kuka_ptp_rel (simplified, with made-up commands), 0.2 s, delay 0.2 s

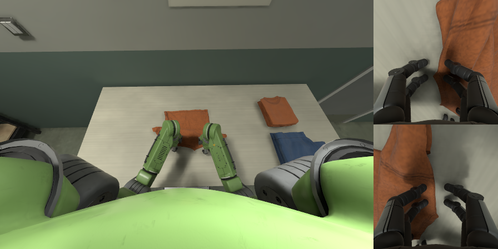R joints -17 -26 23 104 137 124 -45, 338 -116 16, 3 1 -100, -95 -32 -3, 34, tips 18 -25 147, 18 25 147, -18 25 146, -18 -25 147. L joints -25 -20 23 100 135 126 -45, 351 72 19, 2 -1 -100, 90 -43 3, 33, tips 18 25 147, 18 -24 147, -18 -24 147, -18 24 146. Torso joints 777. Base. Head 0 63. Camera 95 0 804, 45 0 -89, 0 -100 0

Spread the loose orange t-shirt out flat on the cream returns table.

R: PTP_REL {A1 0.05, A2 0.11, A3 -0.01, A4 -0.12, A5 0.02, A6 -0.02, A7 -0.03}
R: GRIP(33.6)
R: SET_thumb({thumb_x 0.0, thumb_y 0.0, thumb_z -1.0})
L: PTP_REL {A1 0.03, A2 0.23, A3 -0.23, A4 -0.27, A5 0.27, A6 -0.43, A7 0.24}
L: GRIP(31.7)
